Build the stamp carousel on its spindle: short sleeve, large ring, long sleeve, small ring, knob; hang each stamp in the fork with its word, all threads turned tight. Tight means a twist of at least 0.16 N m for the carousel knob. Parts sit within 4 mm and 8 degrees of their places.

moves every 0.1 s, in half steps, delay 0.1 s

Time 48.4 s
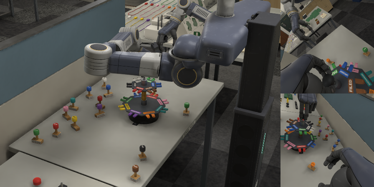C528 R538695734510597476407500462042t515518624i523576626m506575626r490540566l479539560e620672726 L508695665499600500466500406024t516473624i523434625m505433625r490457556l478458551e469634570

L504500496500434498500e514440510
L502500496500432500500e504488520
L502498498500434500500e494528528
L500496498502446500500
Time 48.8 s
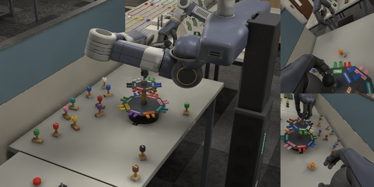C528 R538695734510597476407500462042t515518624i523576626m506575626r490540566l479539560e620672726 L509695665500600499509499400024t516473624i523434625m505433625r490457556l478458551e471627572

L500498498502462500500
L500498498500480500500t499484496m501510496
L502498498500494500500
hold
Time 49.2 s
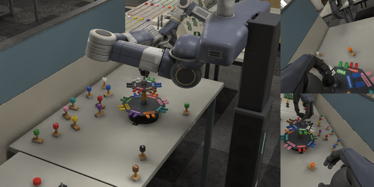C528 R538695734510597476407500462042t515518624i523576626m506575626r490540566l479539560e620672726 L509695665500600500533500405025t515473624i523434625m506433625r490457556l478458551e471629577

hold
L498504498
L498508500
L500508498
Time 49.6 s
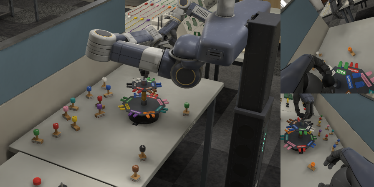C528 R538695734510597476407500462042t515518624i523576626m506575626r490540566l479539560e620672726 L509696665500600500533500405025t515474624i523435625m507433625r490457556l478458551e471630577

L500506498
L500506498
L502506496
L502502496
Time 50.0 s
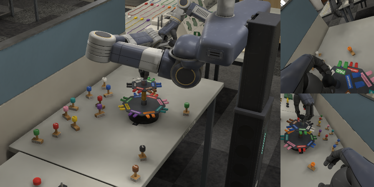C528 R538695734510597476407500462042t515518624i523576626m506575626r490540566l479539560e620672726 L508697665500600500532500405025t515474624i523435625m507433625r490457556l478458551e471631577

hold
Lt502483495
hold
hold
L500502498
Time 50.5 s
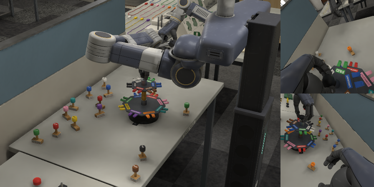C528 R538695734510597476407500462042t515518624i523576626m506575626r490540566l479539560e620672726 L509698665500600500532500405025t515473624i523435625m507433625r490457556l478458551e470631577

L500504498
L502506496
L502506496
hold
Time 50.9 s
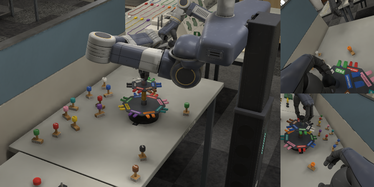C528 R538695734510597476407500462042t515518624i523576626m506575626r490540566l479539560e620672726 L509699665500600500532500405025t516473624i523435625m507433625r490457556l478458551e470632577

hold
L502500496500526500500
L502502496498554500500e496502466
L502502496498566498500e498494466
